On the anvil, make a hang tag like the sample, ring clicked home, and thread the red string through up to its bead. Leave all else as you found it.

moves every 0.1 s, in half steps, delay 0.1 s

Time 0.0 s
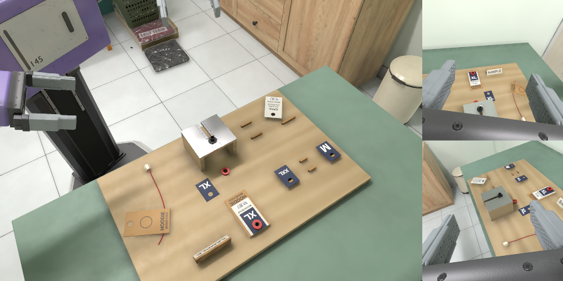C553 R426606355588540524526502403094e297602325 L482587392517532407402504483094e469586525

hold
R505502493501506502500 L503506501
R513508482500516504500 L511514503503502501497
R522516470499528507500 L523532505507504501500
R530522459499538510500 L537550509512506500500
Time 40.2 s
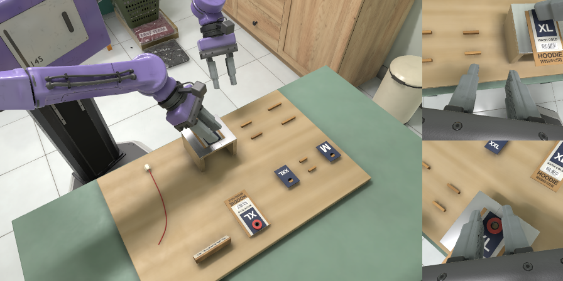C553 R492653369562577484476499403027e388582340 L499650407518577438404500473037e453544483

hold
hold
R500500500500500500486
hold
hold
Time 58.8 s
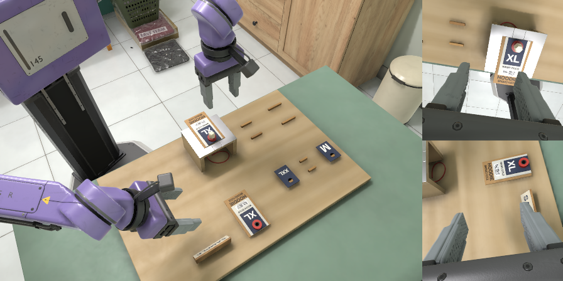C553 R476650319555576533551500414070e364601319 L496634380501600498414500450060e475570462

hold
hold
hold
hold
hold
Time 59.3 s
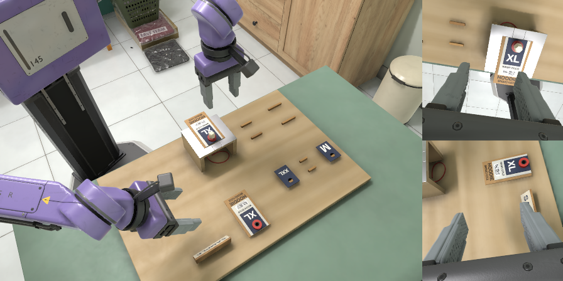C553 R476650319555576533551500414070e364601319 L496634380501600498414500450060e475570462

done
